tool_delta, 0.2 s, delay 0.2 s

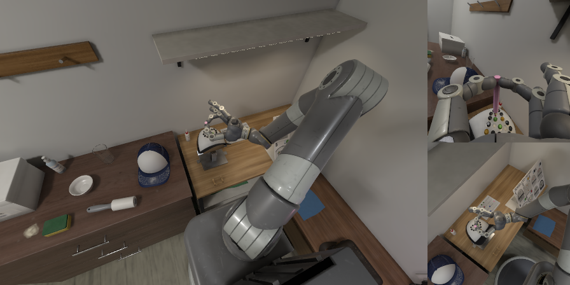R -34 588 561, -95 -1 32, 31 -30 90, 3, tips 0 -17 158, 30 94 176, 0 10 161, -30 95 177. Camera 1709, 0 80 60, 100 0 0

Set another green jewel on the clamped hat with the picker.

R501538493495499500497t500508495m500486491
